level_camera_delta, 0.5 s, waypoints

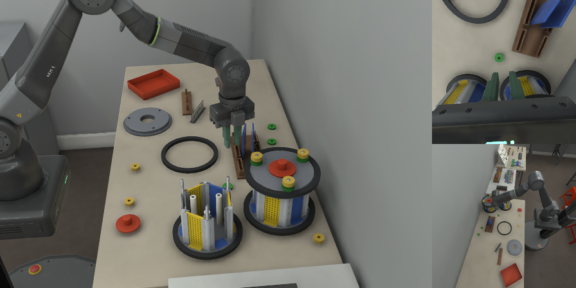R 29 745 1030, 0 100 0, 91 0 42, 18. Base. Camera 903, -1 59 81, 100 2 0

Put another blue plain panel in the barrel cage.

R539519630500570499500 B500500500
